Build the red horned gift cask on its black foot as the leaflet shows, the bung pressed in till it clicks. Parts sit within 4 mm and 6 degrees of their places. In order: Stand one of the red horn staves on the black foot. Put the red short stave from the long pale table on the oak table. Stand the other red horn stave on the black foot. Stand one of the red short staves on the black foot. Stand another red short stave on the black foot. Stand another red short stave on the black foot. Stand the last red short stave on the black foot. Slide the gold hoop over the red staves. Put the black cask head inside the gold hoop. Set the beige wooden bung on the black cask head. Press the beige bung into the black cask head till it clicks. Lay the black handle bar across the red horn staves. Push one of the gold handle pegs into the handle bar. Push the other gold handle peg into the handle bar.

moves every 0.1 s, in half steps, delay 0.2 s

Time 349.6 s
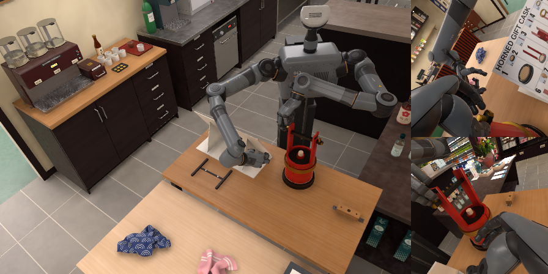C543 R530778512524554581588523459043t517517623i526576625m506577625r487540567e484724566 L565756532513597481588497547023t516472624i525434624m506433625r487460564e665729522

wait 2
L501498502
L497486503
L492472507
L488462510
L487454511
L485444513
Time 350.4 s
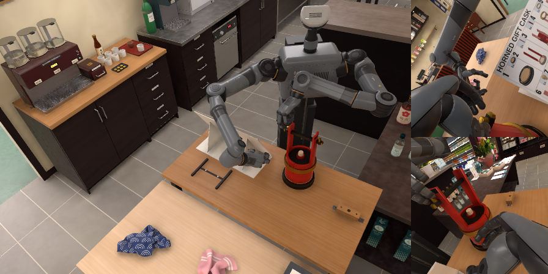C543 R530778512524554581588523459043t517517623i526576625m506577625r487540567e484724566 L565754533513597481588497547023t516473624i525433624m506433625r487459567e663727522

L485436513
L485434511
L487440511
L492462507
hold
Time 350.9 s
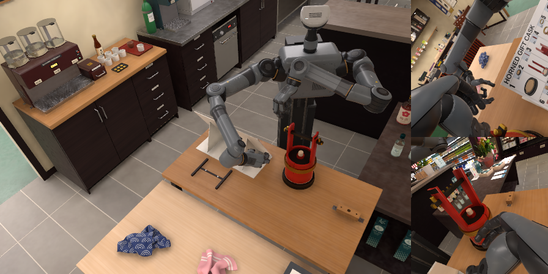C543 R530778512524554581588523459043t517517623i526576625m506577625r487540567e484724566 L561739536513597481588497547023t516473624i525433624m506433625r487459567e655719521

L502498499
hold
hold
hold
L524496482512504505500
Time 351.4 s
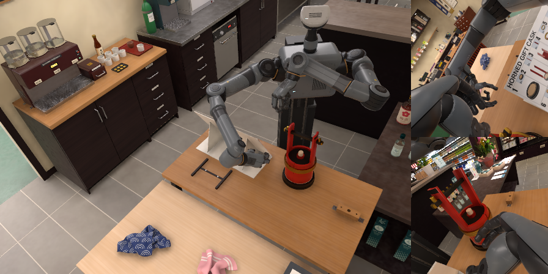C543 R530778512524554581588523459043t517517623i526576625m506577625r487540567e484724566 L559732537513597481588497547023t516473624i525433624m506433625r487459567e652717521

L549492462522508510500
L568496449524510516500
L577506444521512521500
L583512443518512524500
L588516445517510526500
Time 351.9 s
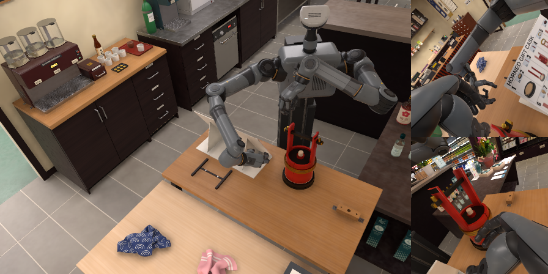C543 R530778512524554581588523459043t517517623i526576625m506577625r487540567e484724566 L568731531505600493591498542023t516473624i525433624m506433625r487459567e666725522

L593520448515508529500
L599524448513506529500
L601528449511504530500
L602530451510502531500
L601534454507500529500
